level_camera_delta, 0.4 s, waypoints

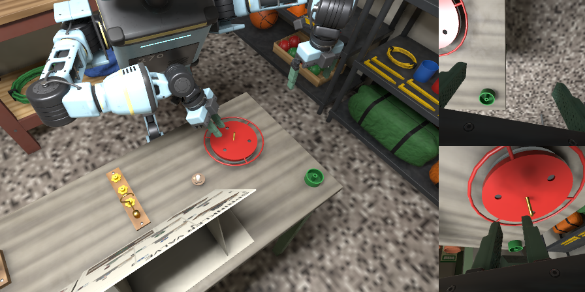R 9 719 549, 51 85 -12, 24 -2 97, 26. L 269 593 638, 0 100 0, 92 0 39, 110. Base. Camera 833, 1 83 56, 100 -1 0

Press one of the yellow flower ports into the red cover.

R346503443508535519500 L500500500 B500500500
